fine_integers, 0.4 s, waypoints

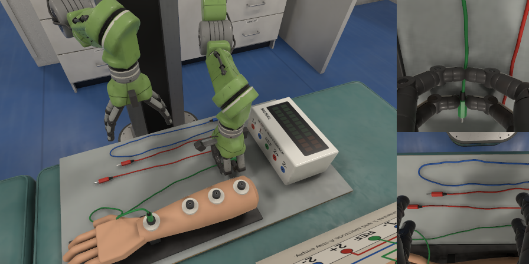R 369 -120 140, 0 0 -100, 0 100 0, 126, tips 18 -74 147, 18 74 147, -18 74 147, -18 -74 147. L 487 76 9, 0 0 -100, -100 2 0, 0, tips 18 7 131, 18 -4 131, -18 -10 129, -18 11 129. Base. Camera 827 -140 612, -60 24 -76, 37 93 0
36940,-12017,14012,-5,-31394,1,12610,1842,-7383,14668,1842,7364,14674,-1842,7364,14674,-1842,-7365,14673,48748,7627,925,-22002,22418,-50,0,1812,749,13114,1842,-444,13081,-1842,-1030,12921,-1842,1063,12919,0,0,0

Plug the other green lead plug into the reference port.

36944,-12008,14025,-4,-31389,16,12610,1842,-7381,14669,1842,7362,14674,-1842,7362,14674,-1842,-7362,14675,48712,7653,4057,-22002,22401,-38,21,1819,-1203,11447,1842,2355,10545,-1842,1604,10873,-1842,-1554,10889,3,3,1
